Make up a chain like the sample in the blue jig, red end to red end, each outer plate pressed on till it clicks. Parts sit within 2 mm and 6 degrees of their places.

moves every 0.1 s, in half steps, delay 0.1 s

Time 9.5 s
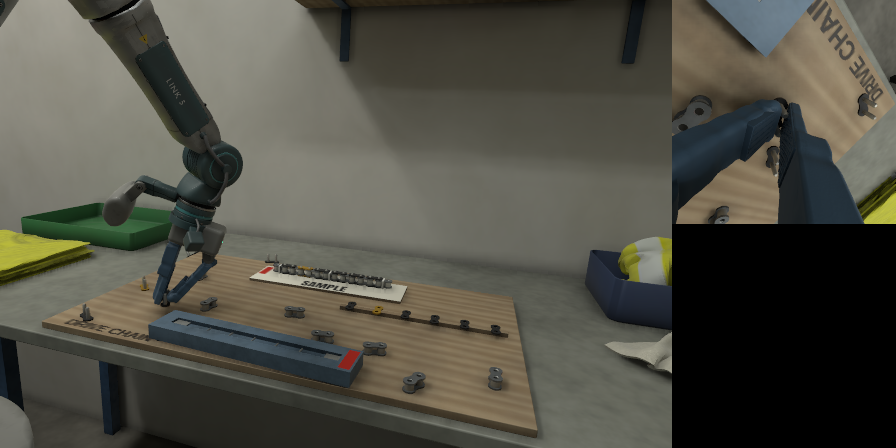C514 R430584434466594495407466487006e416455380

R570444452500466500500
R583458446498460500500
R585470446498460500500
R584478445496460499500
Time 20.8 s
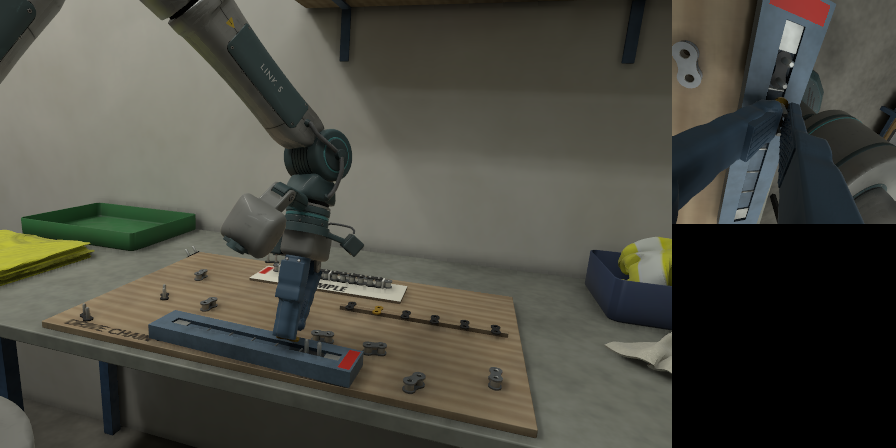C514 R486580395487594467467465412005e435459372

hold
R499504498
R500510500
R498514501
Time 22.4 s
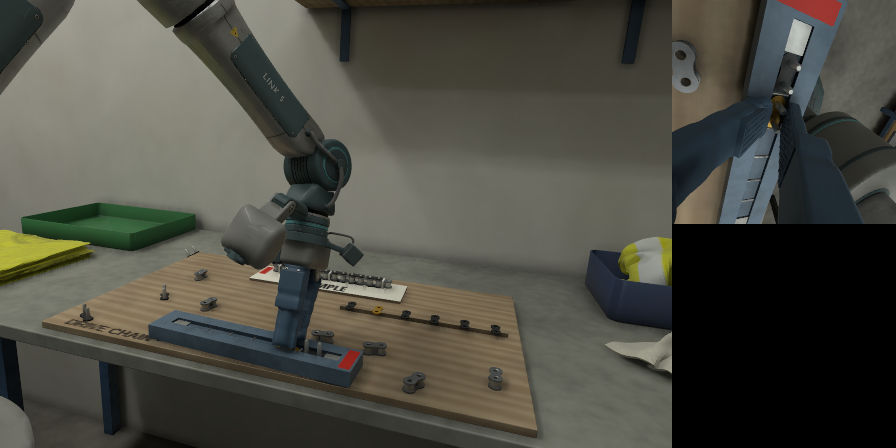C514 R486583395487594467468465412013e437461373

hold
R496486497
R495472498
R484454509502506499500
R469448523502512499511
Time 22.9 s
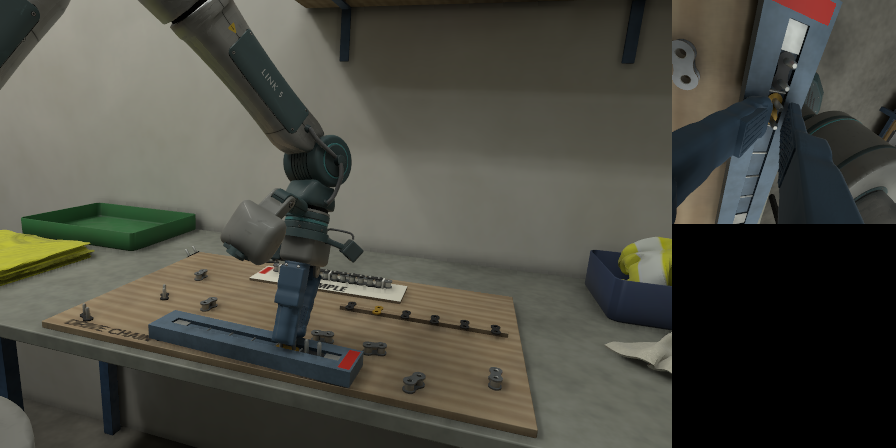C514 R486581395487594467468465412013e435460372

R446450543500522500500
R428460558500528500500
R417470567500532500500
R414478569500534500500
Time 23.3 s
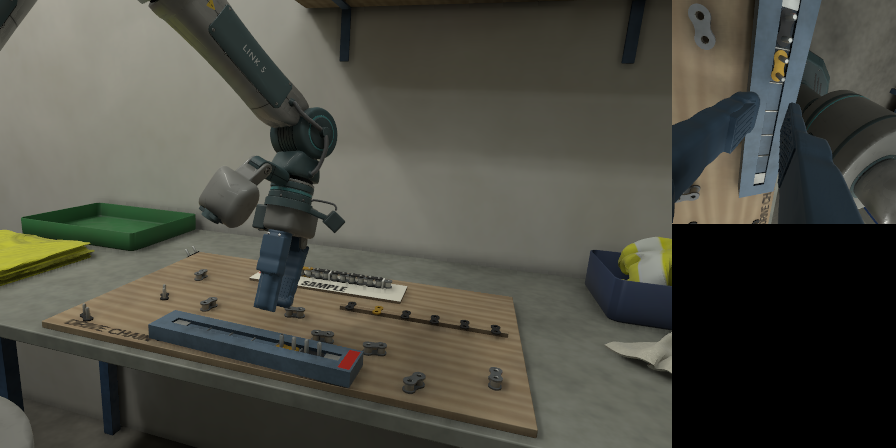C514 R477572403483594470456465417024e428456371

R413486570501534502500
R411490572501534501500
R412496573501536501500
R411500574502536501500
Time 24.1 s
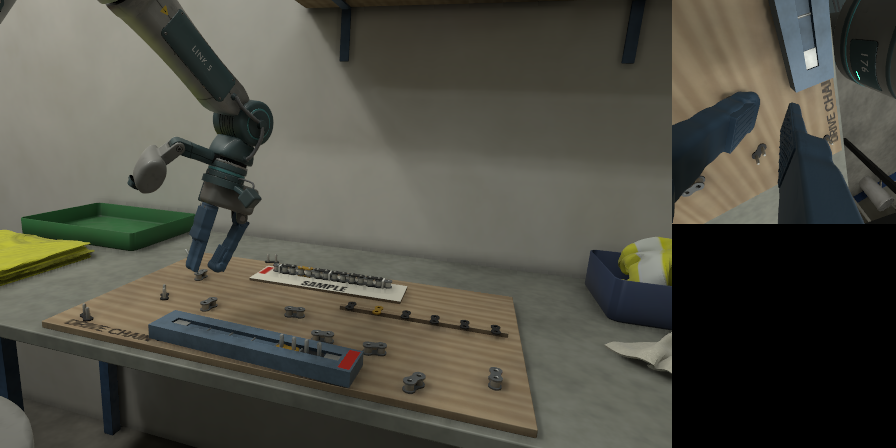C514 R443570433472594480423466446024e417455379

R420526565504532502500
R430534559504530501500
R448540544502522501500
R464540528502514501500
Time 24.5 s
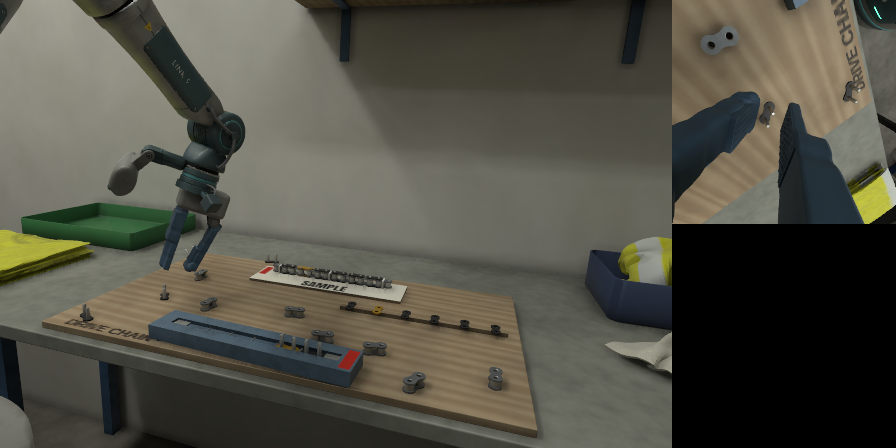C514 R427575446469594487413466464024e413457385

R481536512
R493524503
R498512500
hold
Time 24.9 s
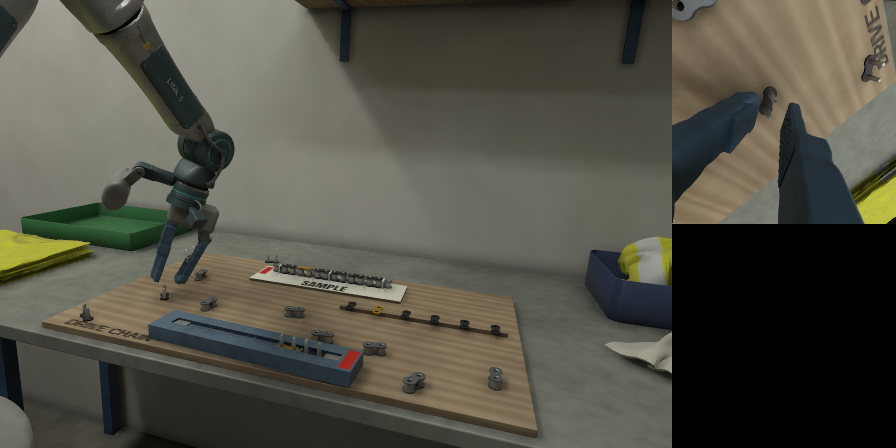C514 R423582450468594489411466470024e413460390

hold
hold
R498506498500502500490
R496514497
R496520499500502500500
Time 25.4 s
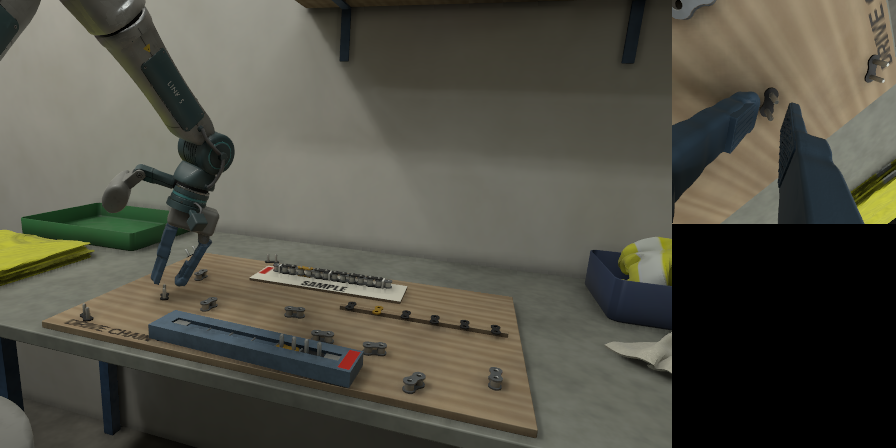C514 R423583450468594489411466470024e414460390

R498518500
R498516498
R498514498
R498510498
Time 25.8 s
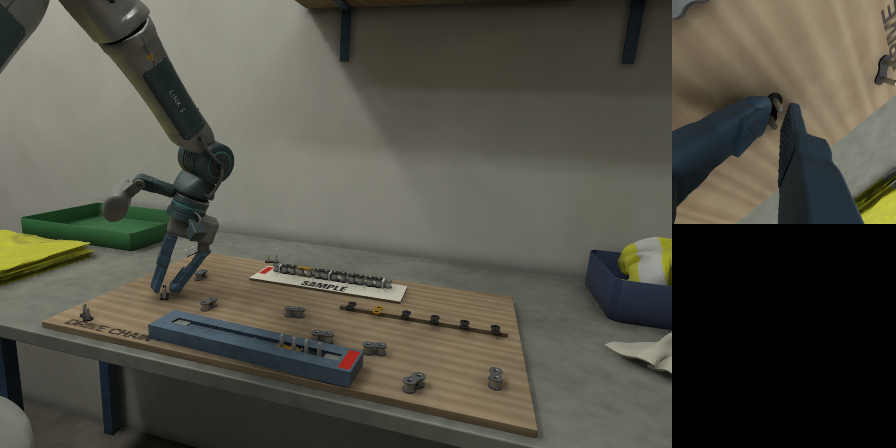C514 R422587450468594489411466471014e414462392

R500506500
hold
hold
hold
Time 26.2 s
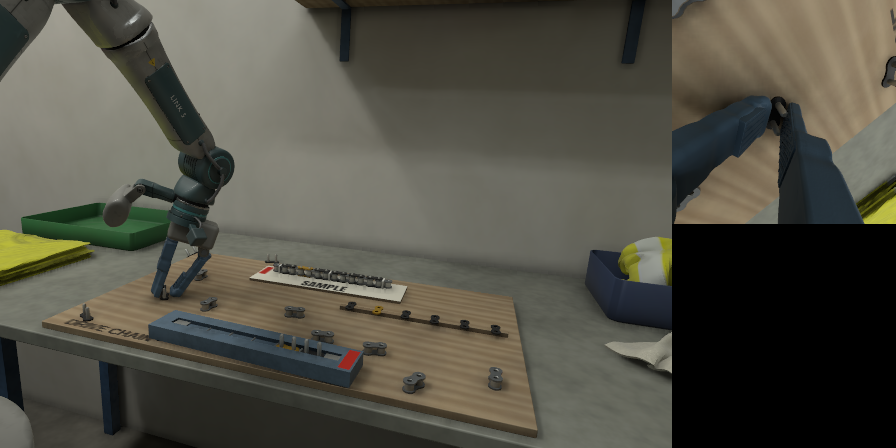C514 R422589450468594489411466471014e415463393

R498498498500500500486
hold
hold
hold
hold
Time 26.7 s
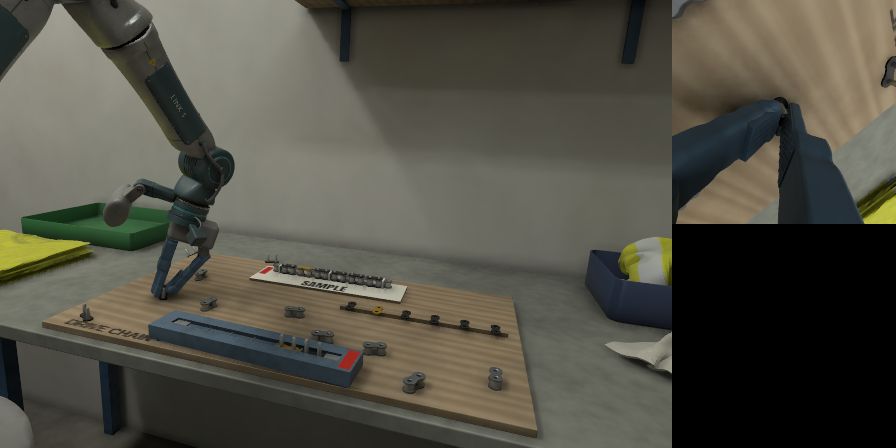C514 R422589450467594489411466471005e415462393

hold
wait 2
R498486498
R501470496
R510448488500494500500
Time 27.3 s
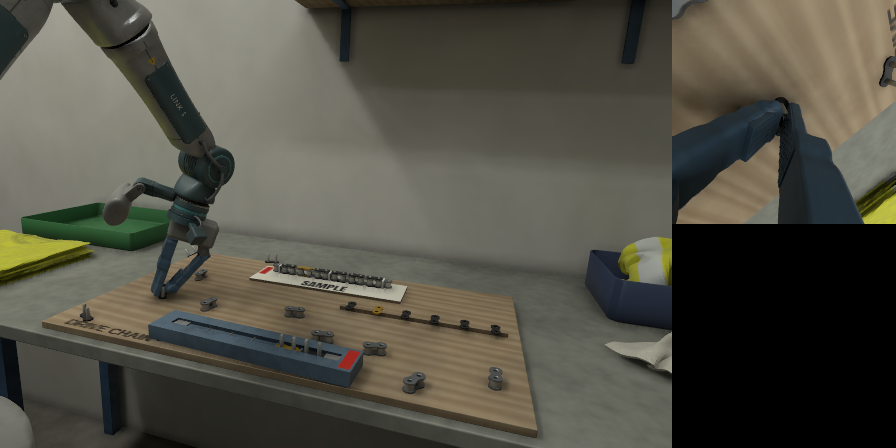C514 R422588450467594489411466471005e415462393

R523436474500488500500
R546434456500478500500
R563442439500470500500
R578456426498464499500
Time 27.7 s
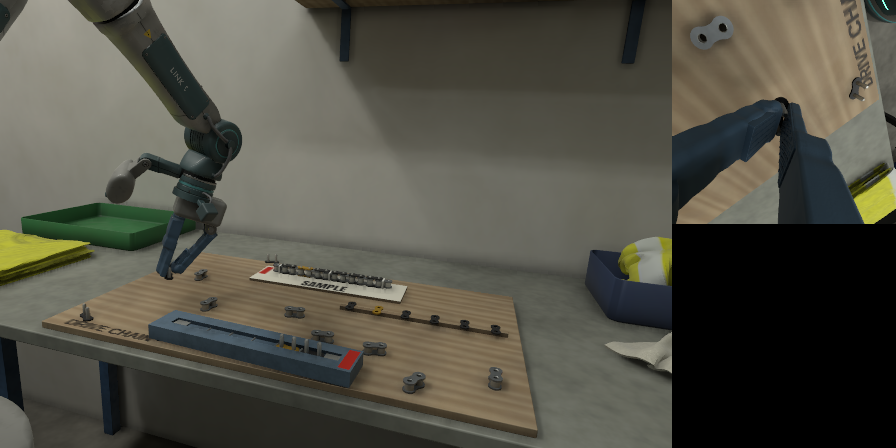C514 R429576444469594487414466461005e414458386

R583468422498460499500
R584478422498460499500
R583484421498460499500
R584492419497460498500
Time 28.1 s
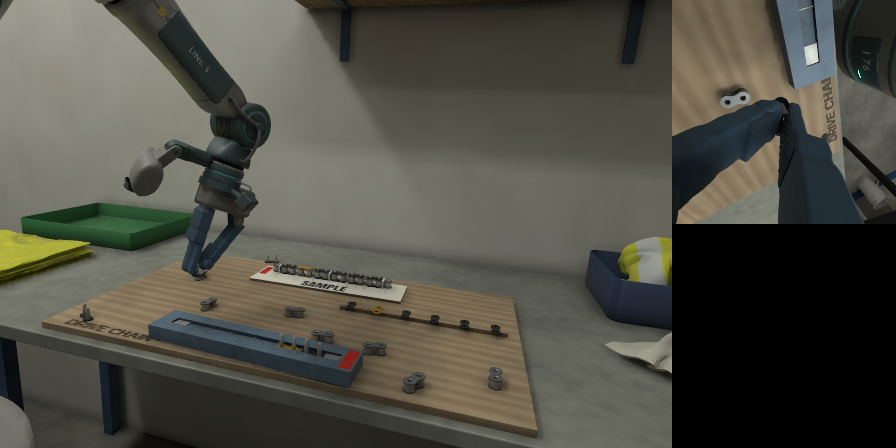C514 R445570429472594479428466440005e417455378

R585498420497460498500
R584502421498460499500
R582508420499460499500
R577516424499460499500
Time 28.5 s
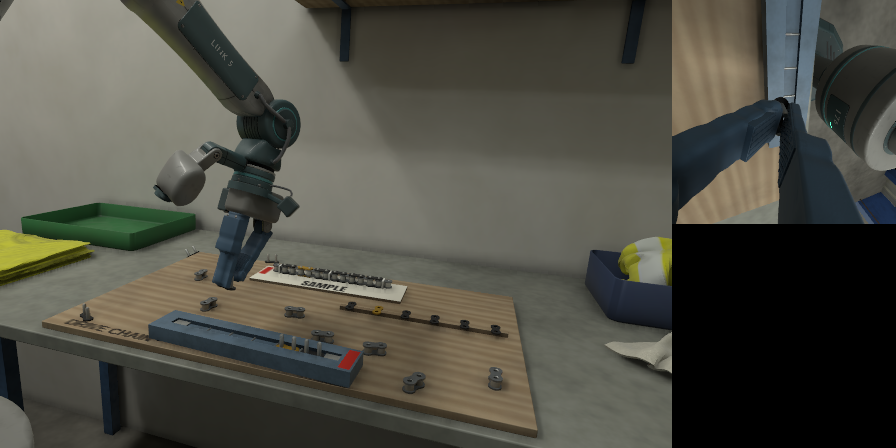C514 R465570411480594472450466421005e423454372

R571526432497464497500
R557534446498472497500
R540538462499480498500
R518534480
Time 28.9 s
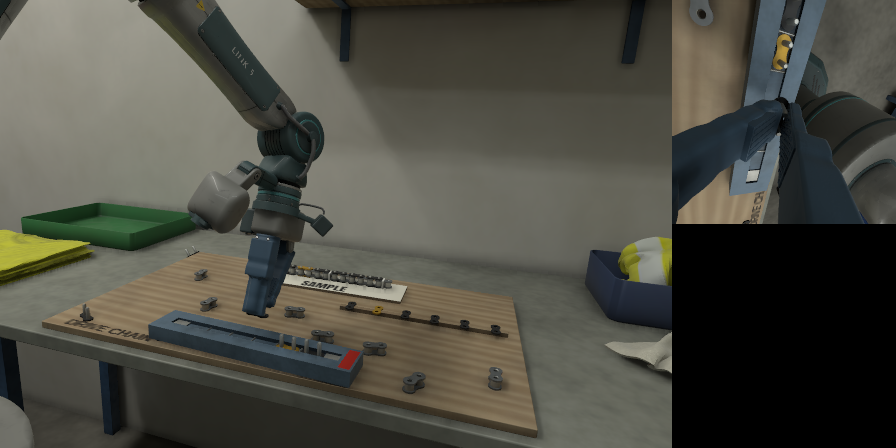C514 R476575400486594468465465413005e427456371

R505526493499496498500
R499514498
hold
hold
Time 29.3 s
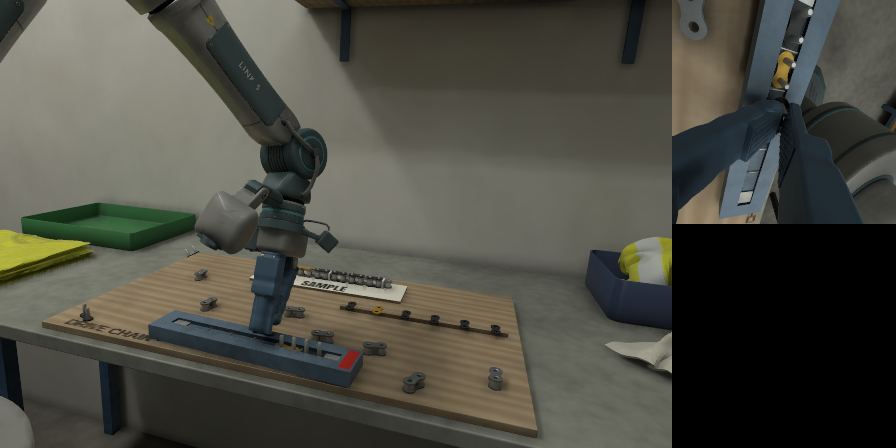C514 R478580399487594467468465412005e430457373

hold
R497504499
R498510501
R500514500
R500510500
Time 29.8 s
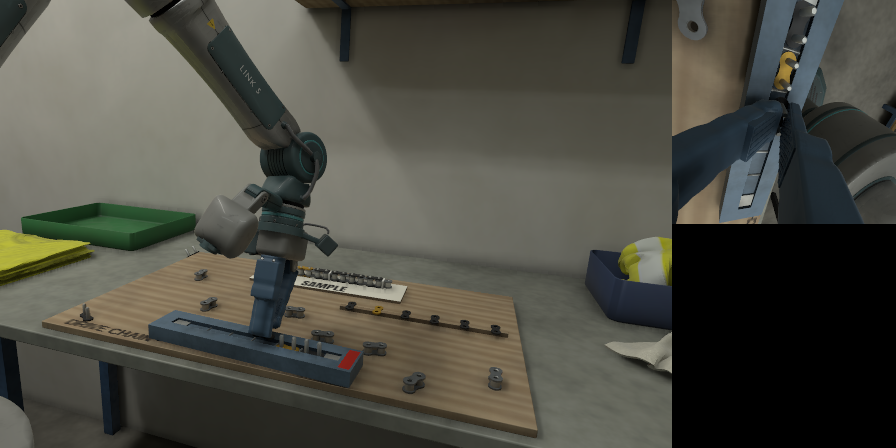C514 R477582399487594467468465412005e431458373

R499508498
R496504497500500500510
R497500499500500500507
R497498499
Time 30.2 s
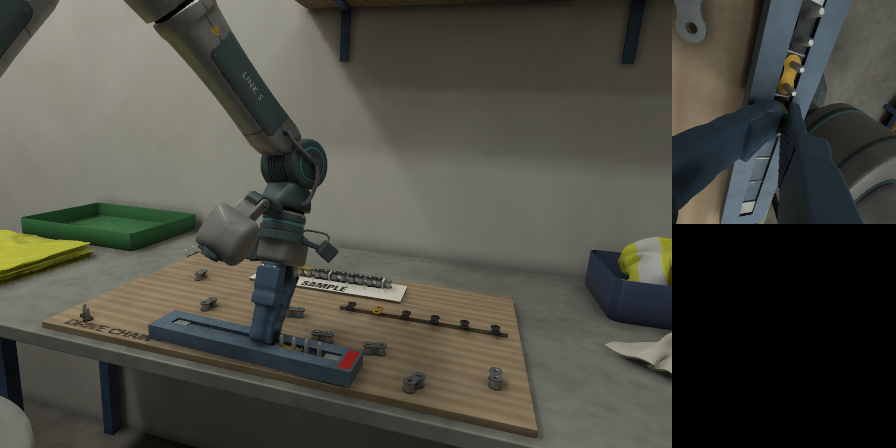C514 R478584399487594467468465412005e432459374

hold
hold
R498494496
R497494495
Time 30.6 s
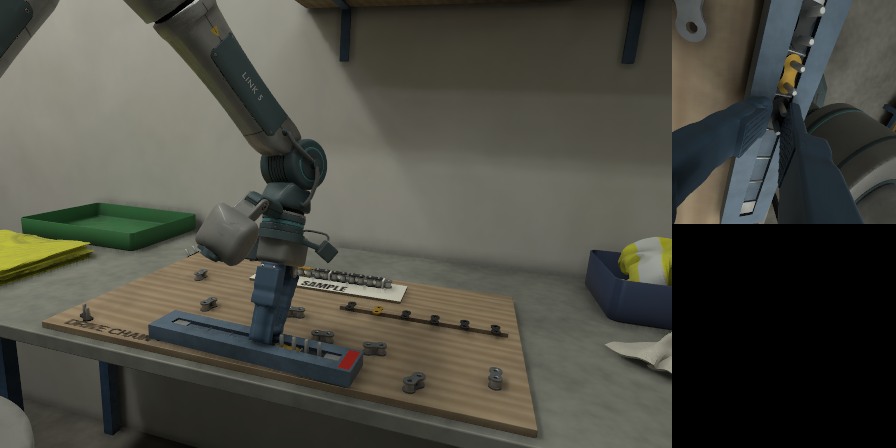C514 R478584399487594467468465412013e432459374

R497494495
hold
hold
hold
R498484496
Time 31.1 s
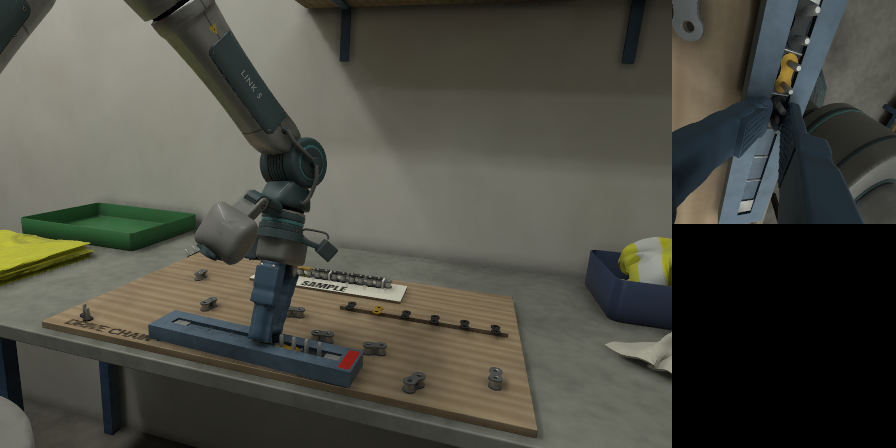C514 R477583399487594467468465412013e432458374

R494468497500500500511
R475450504500504500500
R448446514500508500500
R420450525500514500500
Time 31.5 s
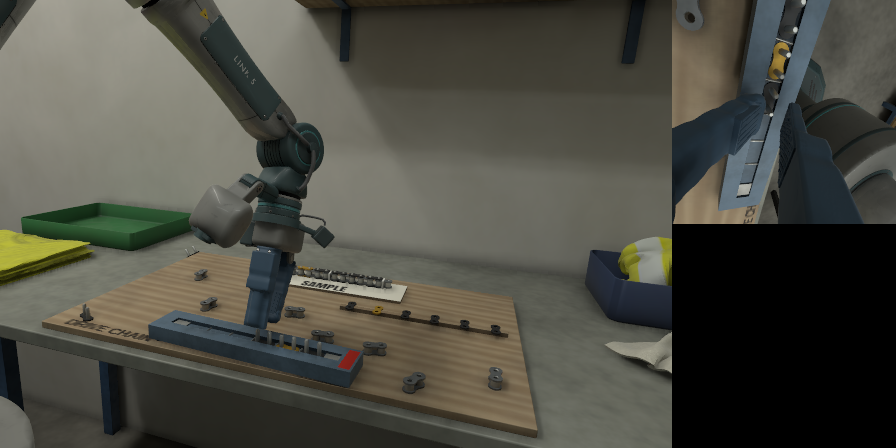C514 R475577399486594468466465413024e429456371

R400460531500518500500
R388472535500520500500
R382482535500520500500
R383490538501522502500
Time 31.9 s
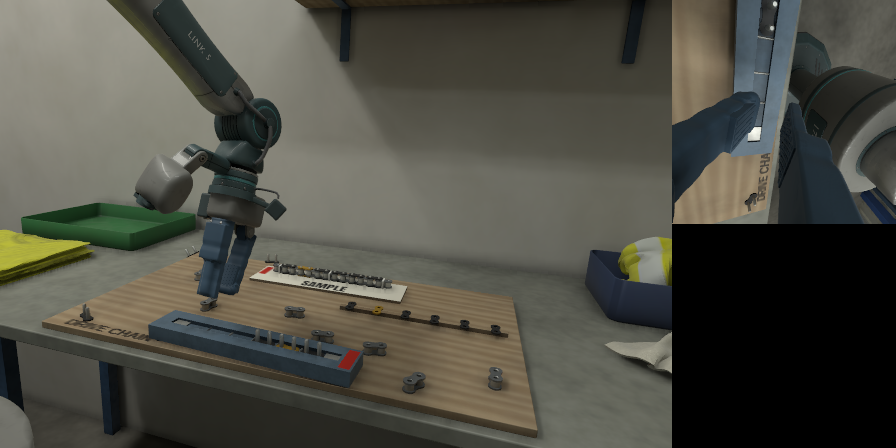C514 R455570406484594469456465417024e417451368

R383494537501522502500
R384498537501522502500
R383504536501522502500
R384510537503522503500
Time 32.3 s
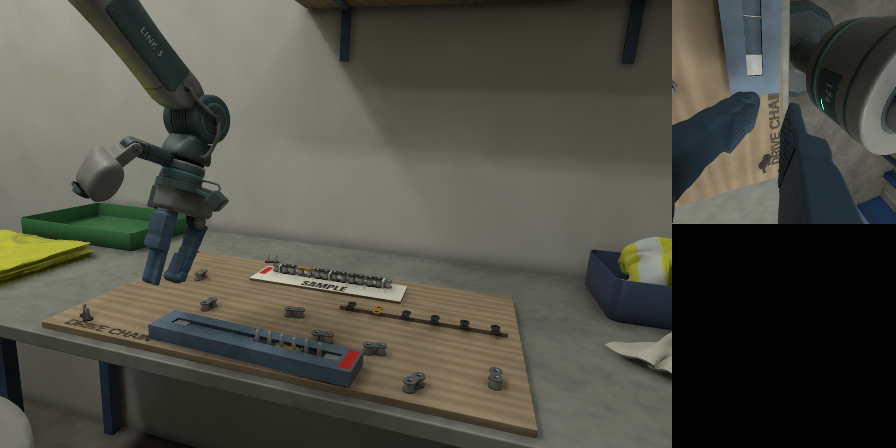C514 R429569415480594472442466426024e406448367

R386518536503520503500
R391524535501520501500
R400532533500518503500
R423540525500514503500
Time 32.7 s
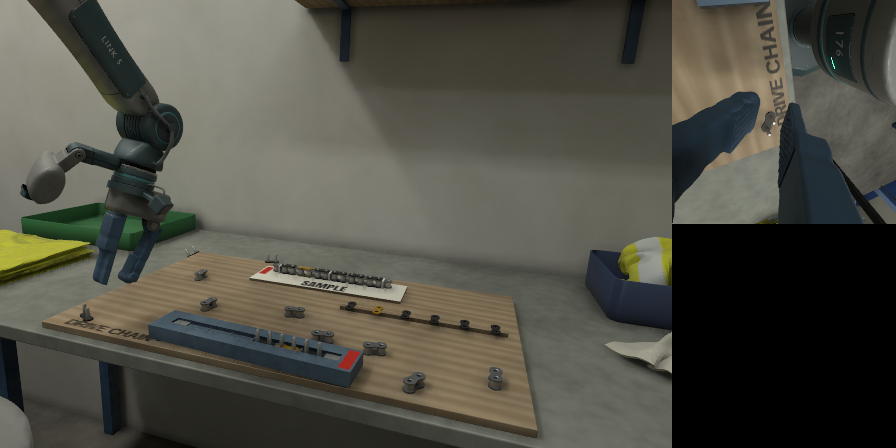C514 R410573421477594475434466433024e402448369

R447544517502510504500
R470538508503506502500
R489528502502504501500
R498516499
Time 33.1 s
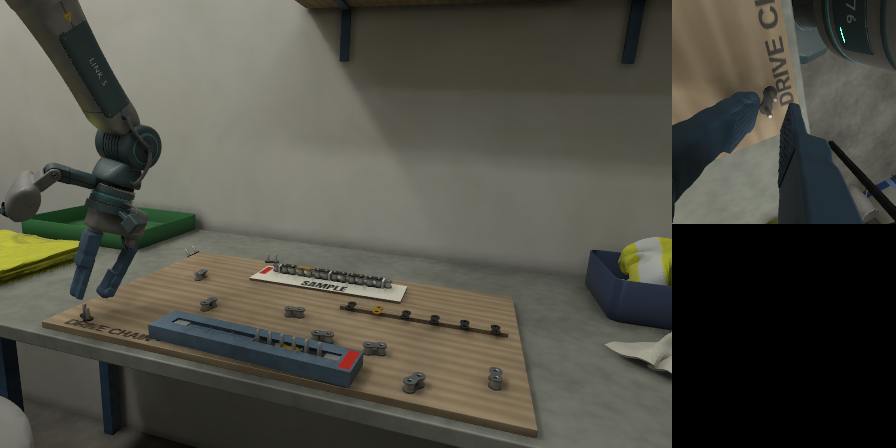C514 R400581425475594477430466437024e400450375

hold
hold
hold
hold
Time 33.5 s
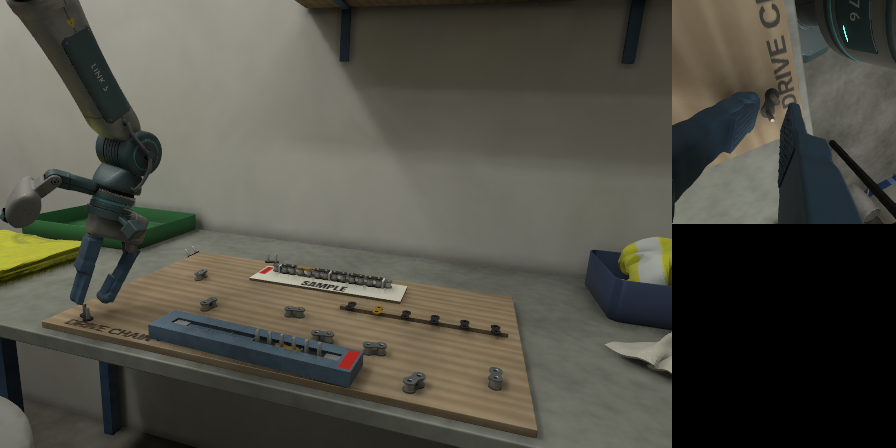C514 R400583425474594477430466438024e401451377

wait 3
R498504499500500500490
R495512497
R495518497
R498520496
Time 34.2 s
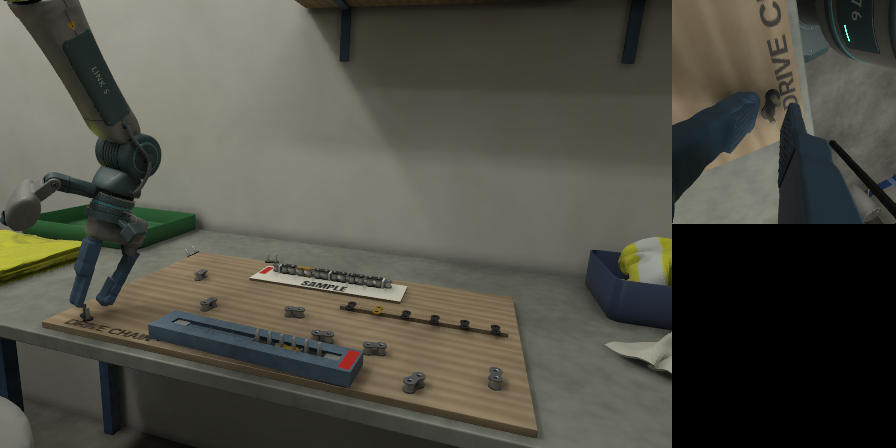C514 R400584424474594477430465438024e401451378

R499518497
R499514497
R498508499
R500506500
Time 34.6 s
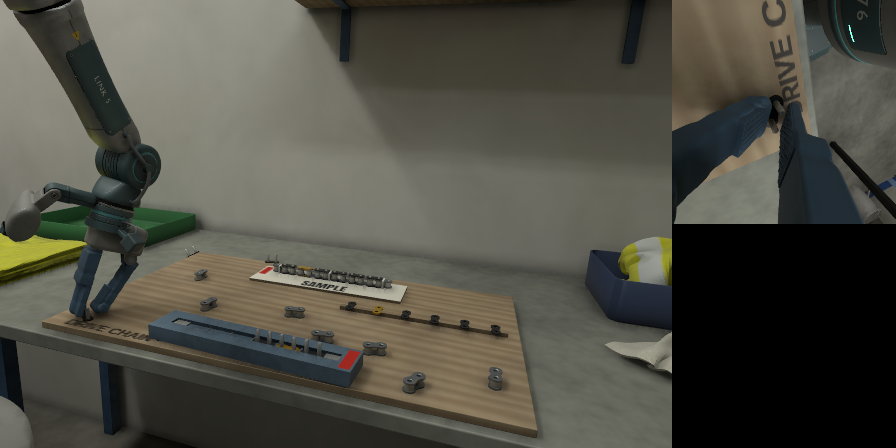C514 R400588424474594477430465438014e401453381

hold
hold
hold
R499498497500500500486
hold
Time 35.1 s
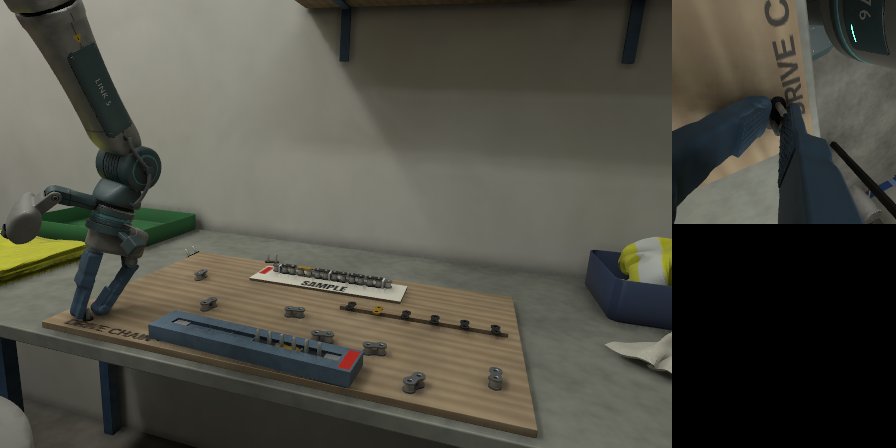C514 R400589424474594477430466438014e402453382

hold
hold
hold
hold
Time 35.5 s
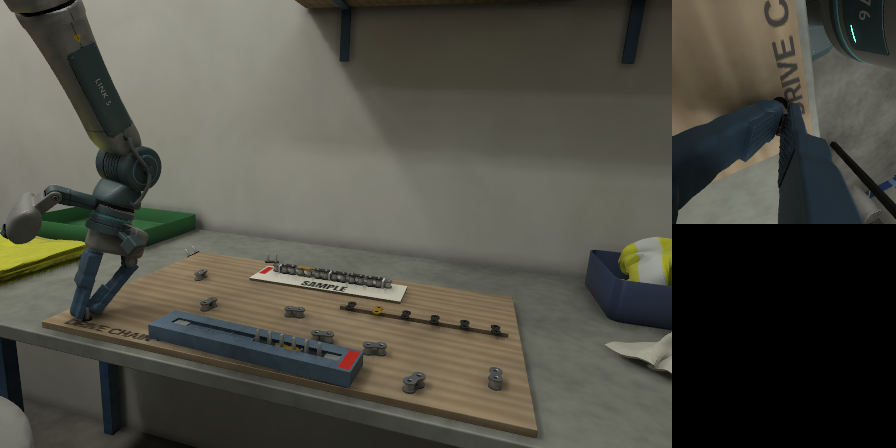C514 R400589424474594477430465438005e402453382

R498486499
R501470498
R512450493502498501500
R529438489500494500500
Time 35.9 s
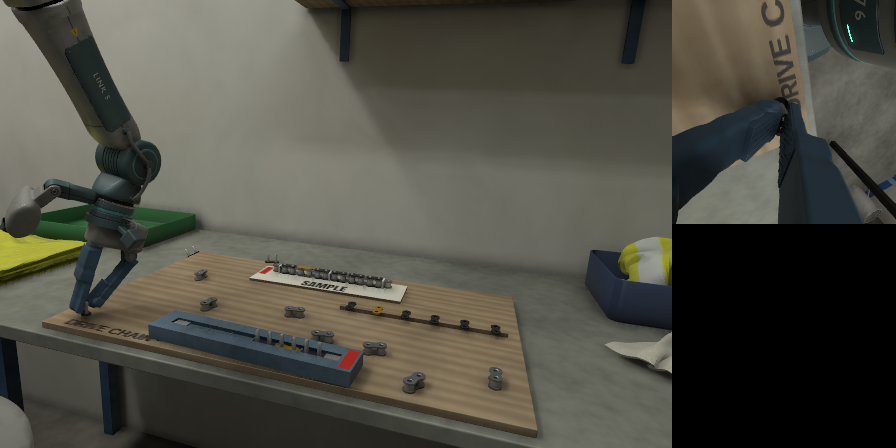C514 R400585424474594477430466438005e401452380

R557438481500488500500
R580444473498484499500
R598456468498480499500
R604466465498478499500
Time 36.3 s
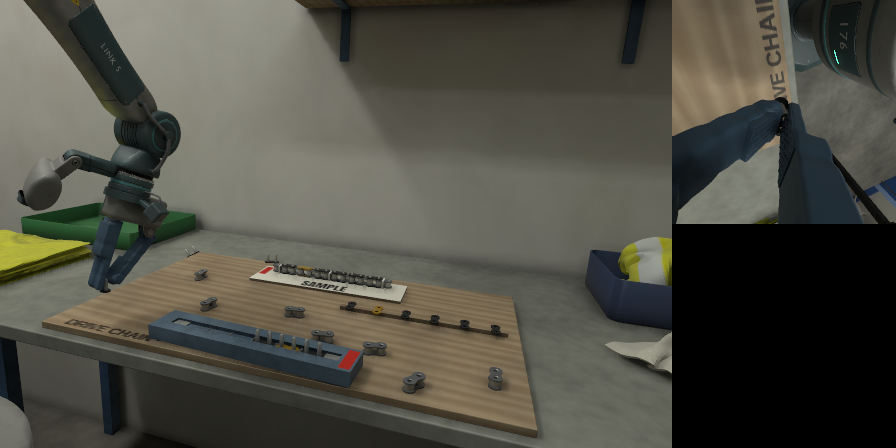C514 R412574420476594476436465432005e402449371

R606478464498478499500
R607484462499478499500
R610492465499476499500
R610496465499476499500
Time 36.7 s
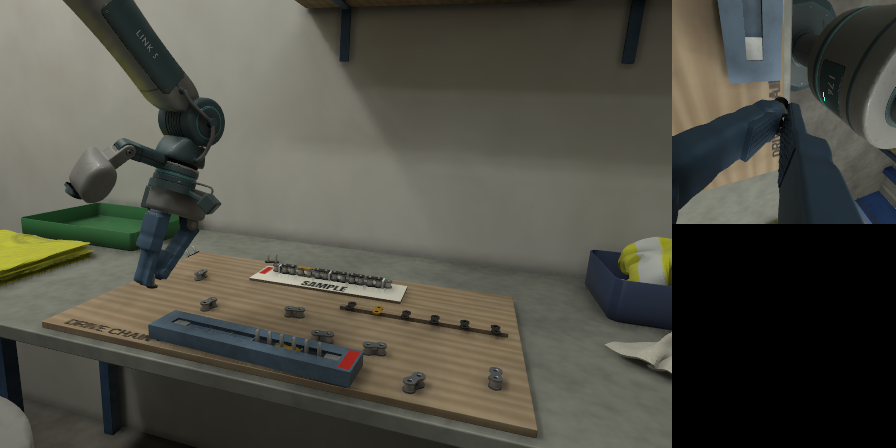C514 R434569413479594472447465423005e408449368

R609504466497476497500
R605510464497478497500
R601518468499478498500
R590524469499480498500
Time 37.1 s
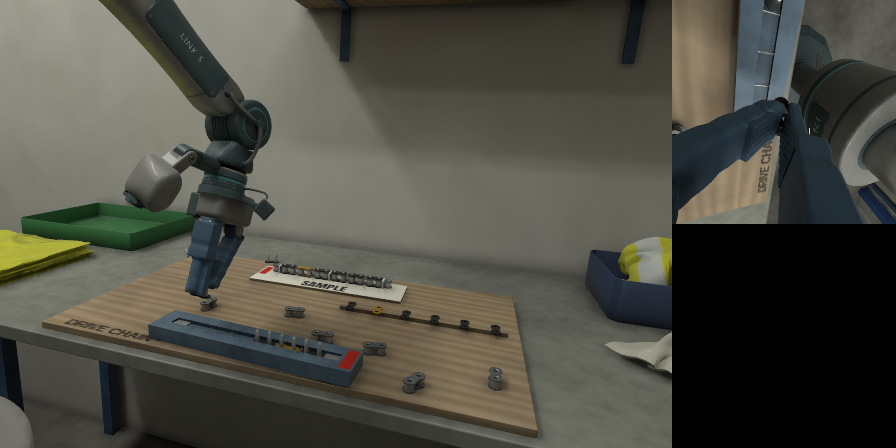C514 R455571407483593469460465416005e416451369

R570532476499484498500
R546536484500490496500
R523534492
R507526496
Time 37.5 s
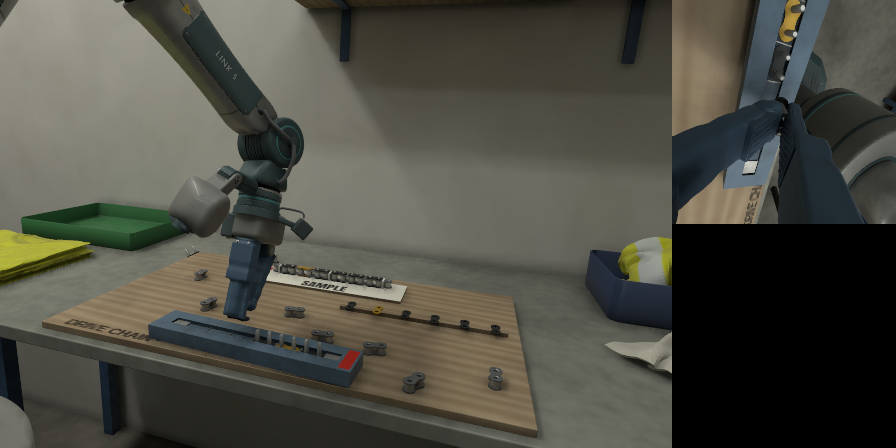C514 R469578402487594467468465412005e425455373

R499514498500498500500
hold
hold
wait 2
R498504501
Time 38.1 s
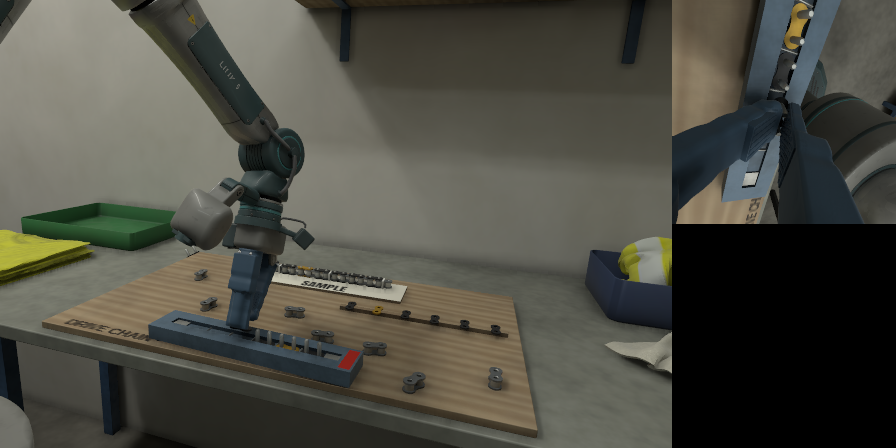C514 R469580402487593467469464412005e426456373

R498510501
R498512501
R497510499
R496506497
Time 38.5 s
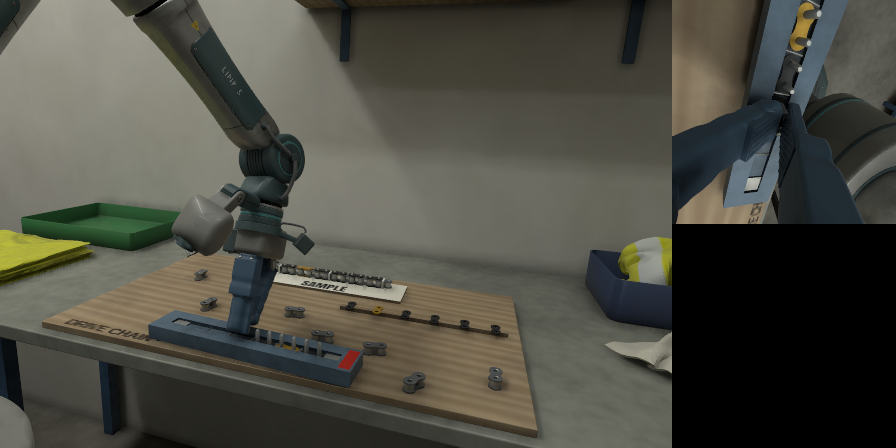C514 R469583403487593467469464412005e427457375

R498504496502500499510
R499502498502500499507
hold
hold
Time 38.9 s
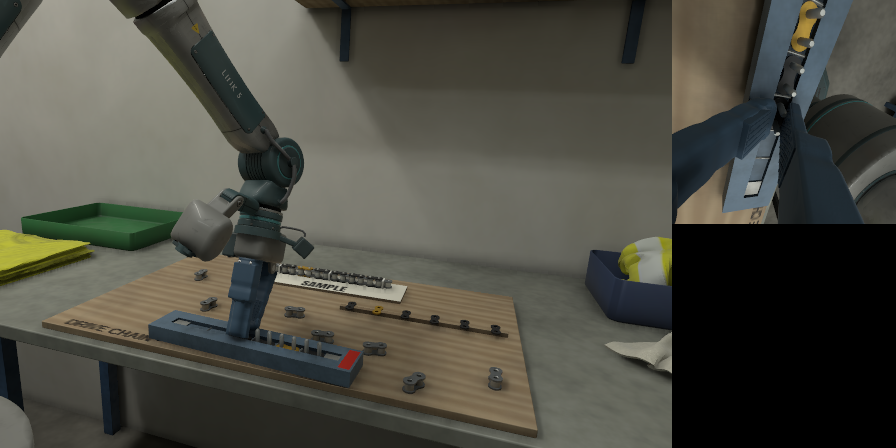C514 R469584402487594467469465412013e428457375

R497496499
R498494496
R497494495
R497494495
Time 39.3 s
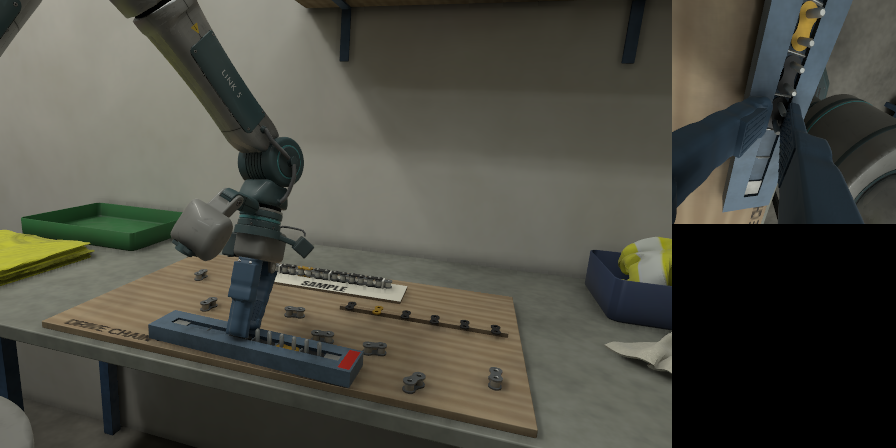C514 R469584402487594467469465412013e427457375

hold
hold
hold
R498486496
R496470500500502500511
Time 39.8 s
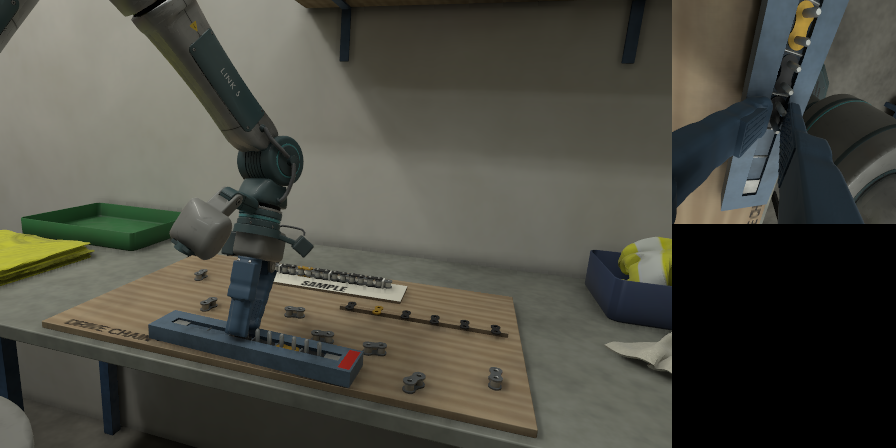C514 R469583402487594467469465412013e427457374

R488454515502510499500
R478448536504520500500
R470452558507530501500
R467462569508536502500
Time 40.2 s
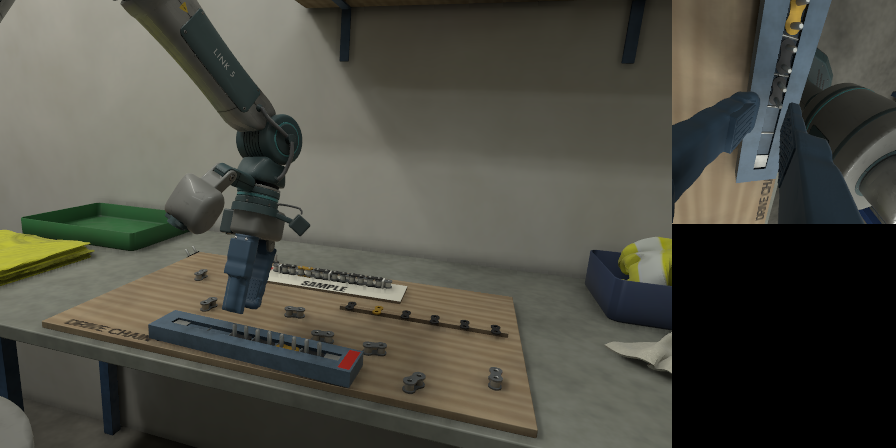C514 R466574407485594471460467414024e424454372

R463474573509538503500
R462480575510538503500
R461484574511538501500
R463486573511540500500
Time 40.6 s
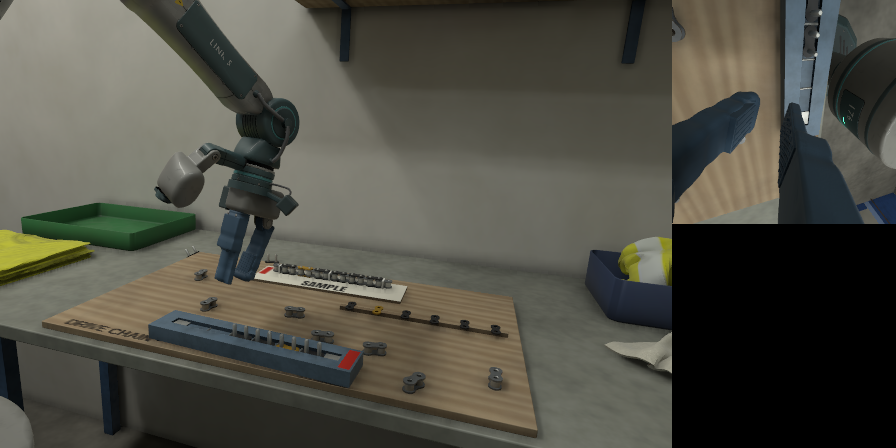C514 R459569422478596481440471426024e422454374

R463488574511540499500
R464490576511540499500
R463492576511538498500
R462492575511538497500
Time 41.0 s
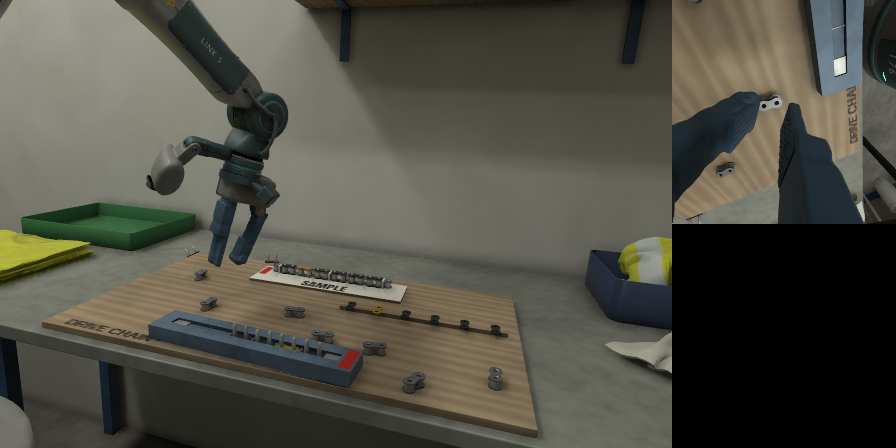C514 R451567439476597495419477446024e419455376

R461494575511538497500
R462494575511540496500
R463496576510540495500
R465498575509538497500
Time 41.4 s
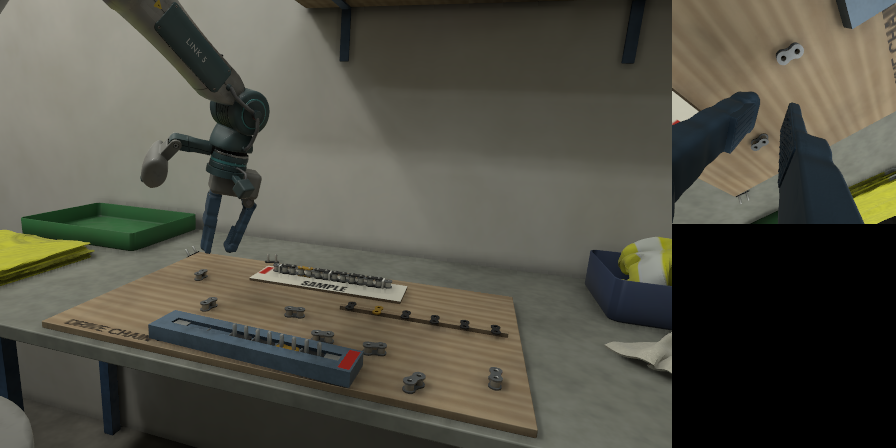C514 R445566453478597506408482465024e416455378

R464500576509538496500
R463500575509538493500
R462500574509540493500
R462500574508538492500
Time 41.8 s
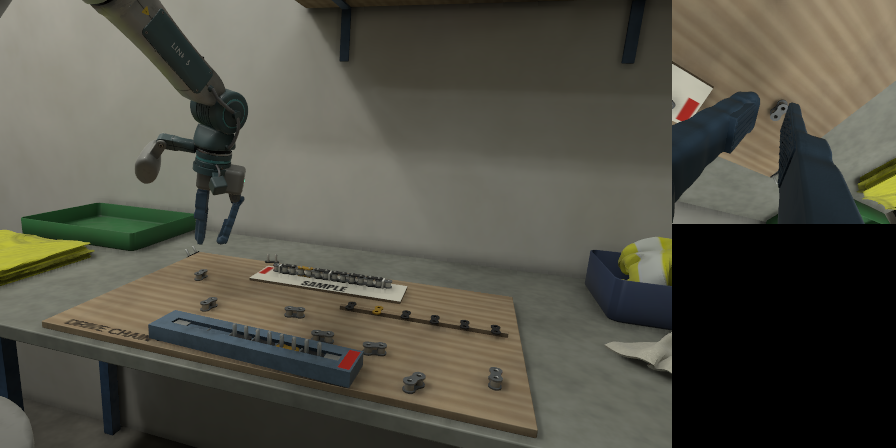C514 R438567468485598515401486490024e412456382

R465502576508538492500
R463504575507538491500
R463504575507538491500
R463504574506538491500
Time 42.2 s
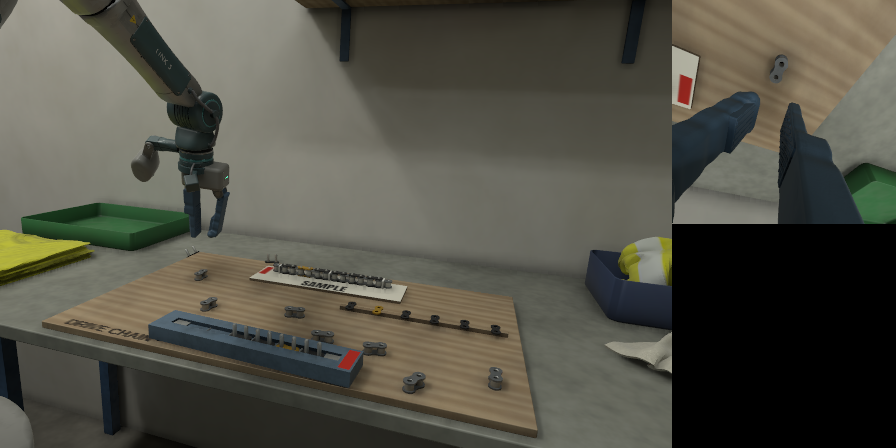C514 R430568485497597522402493520024e407459390

R463506575506538490500
R465508574506538492500
R464510574505538492500
R466512575503538492500
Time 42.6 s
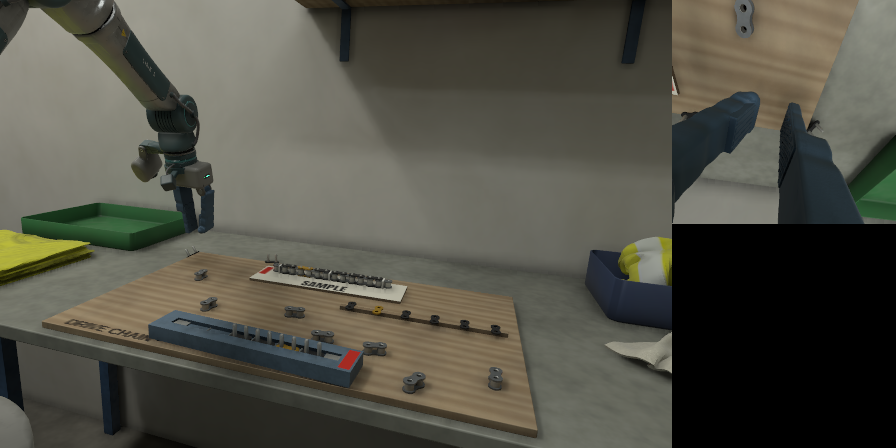C514 R424570499508597524409497542024e403463398

R463516576502540490500
R465520574501540490500
R465526573502538489500
R467532569503534490500
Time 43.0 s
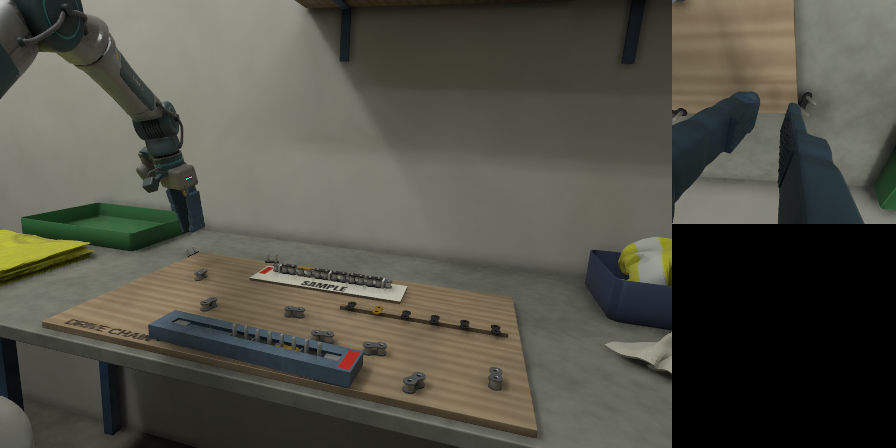C514 R417574514520596520424503565024e397474411

R474540555502528493500
R484542538501520496500
R492536517503510497500
R497526506
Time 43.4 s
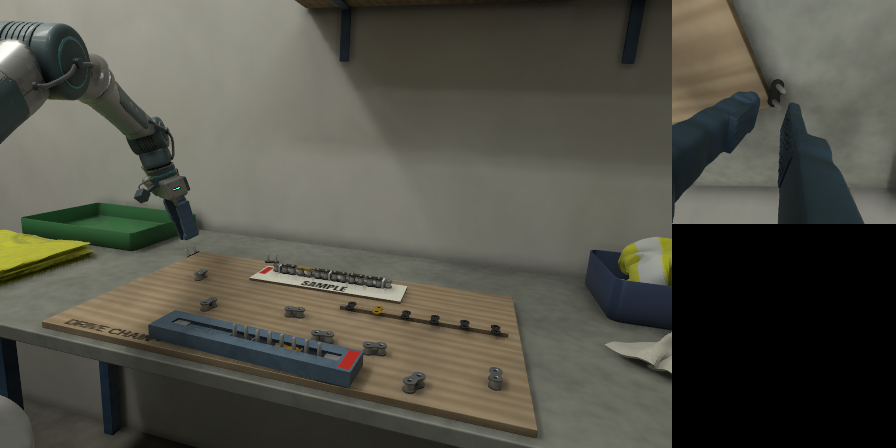C514 R412583525528595515438506578024e392491424

R498512499
hold
hold
R501496498
hold
